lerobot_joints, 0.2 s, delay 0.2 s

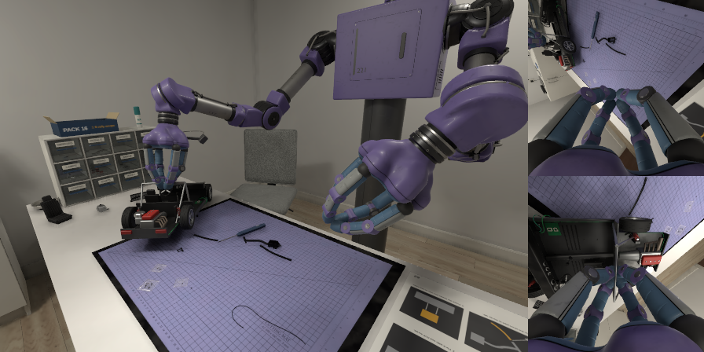R joints 38 18 68 60 -113 34, 742 -405 147, 26 11 -96, 96 -7 26, 0, tips 0 -9 180, 7 -1 179, -3 8 179, -10 0 180. L joints 27 4 83 82 -115 19, 681 119 171, 21 -64 -74, -83 28 -47, 8, tips 0 14 179, 13 0 179, 0 -14 178, -13 0 179. Camera 1080 288 390, -72 -62 -31, -65 76 -3
{"right_j1.pos": 38.3, "right_j2.pos": 18.4, "right_j3.pos": 67.5, "right_j4.pos": 59.9, "right_j5.pos": -112.7, "right_j6.pos": 34.0, "right_grip.pos": 0, "right_thumb_x.pos": 0.0, "right_thumb_y.pos": -9.1, "right_thumb_z.pos": 179.6, "right_index_x.pos": 7.0, "right_index_y.pos": -1.4, "right_index_z.pos": 179.0, "right_middle_x.pos": -2.6, "right_middle_y.pos": 8.4, "right_middle_z.pos": 179.4, "right_ring_x.pos": -9.9, "right_ring_y.pos": 0.3, "right_ring_z.pos": 179.6, "left_j1.pos": 27.5, "left_j2.pos": 3.9, "left_j3.pos": 82.9, "left_j4.pos": 81.9, "left_j5.pos": -115.4, "left_j6.pos": 19.5, "left_grip.pos": 4, "left_thumb_x.pos": 0.0, "left_thumb_y.pos": 13.9, "left_thumb_z.pos": 178.8, "left_index_x.pos": 13.4, "left_index_y.pos": 0.2, "left_index_z.pos": 178.8, "left_middle_x.pos": 0.0, "left_middle_y.pos": -13.8, "left_middle_z.pos": 178.5, "left_ring_x.pos": -13.3, "left_ring_y.pos": 0.2, "left_ring_z.pos": 178.8}

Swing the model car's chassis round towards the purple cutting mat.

{"right_j1.pos": 35.3, "right_j2.pos": 17.6, "right_j3.pos": 74.2, "right_j4.pos": 66.3, "right_j5.pos": -122.6, "right_j6.pos": 30.9, "right_grip.pos": 0, "right_thumb_x.pos": 0.0, "right_thumb_y.pos": 16.3, "right_thumb_z.pos": 162.7, "right_index_x.pos": -26.9, "right_index_y.pos": -0.2, "right_index_z.pos": 153.4, "right_middle_x.pos": 0.3, "right_middle_y.pos": -26.0, "right_middle_z.pos": 153.8, "right_ring_x.pos": 25.2, "right_ring_y.pos": 0.0, "right_ring_z.pos": 153.9, "left_j1.pos": 27.4, "left_j2.pos": 4.0, "left_j3.pos": 83.1, "left_j4.pos": 81.9, "left_j5.pos": -115.4, "left_j6.pos": 19.6, "left_grip.pos": 4, "left_thumb_x.pos": 0.0, "left_thumb_y.pos": 13.9, "left_thumb_z.pos": 179.4, "left_index_x.pos": 13.3, "left_index_y.pos": 0.3, "left_index_z.pos": 178.9, "left_middle_x.pos": 0.0, "left_middle_y.pos": -14.0, "left_middle_z.pos": 178.6, "left_ring_x.pos": -13.3, "left_ring_y.pos": 0.3, "left_ring_z.pos": 178.9}
